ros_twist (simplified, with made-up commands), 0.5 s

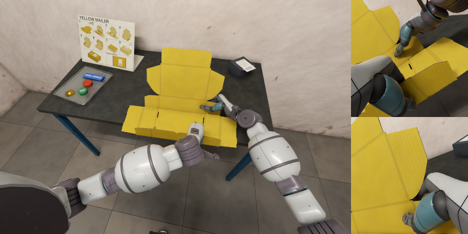R 694 -22 849, 0 86 -50, 100 1 2, 0, tips 26 53 151, 31 73 154, 5 63 154. L 507 -10 808, 17 -1 -99, -99 0 -17, 0, tips 22 -48 153, 26 -65 153, 7 -65 154. Base. Head 11 54. Camera 125 14 1519, 57 12 -81, 20 -98 0

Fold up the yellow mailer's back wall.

right_twist: {linear: {x: -0.020, y: -0.009, z: -0.019}, angular: {x: -0.04, y: -0.32, z: 0.21}}
right_gripper: {position: 0.002}
right_thumb: {thumb_x: 0.003, thumb_y: -0.022, thumb_z: 0.004}
right_index: {index_x: 0.002, index_y: 0.020, index_z: 0.004}
right_middle: {middle_x: -0.003, middle_y: 0.016, middle_z: 0.005}
left_twist: {linear: {x: 0.005, y: 0.001, z: 0.000}, angular: {x: 0.00, y: 0.01, z: -0.02}}
left_gripper: {position: 0.000}
left_thumb: {thumb_x: 0.000, thumb_y: 0.000, thumb_z: 0.000}
left_index: {index_x: 0.000, index_y: 0.000, index_z: 0.000}
left_middle: {middle_x: 0.000, middle_y: 0.000, middle_z: 0.000}
cmd_vel: {linear: {x: 0.000, y: 0.000}, angular: {z: 0.000}}
head: {pan: 0.00, tilt: 0.00}
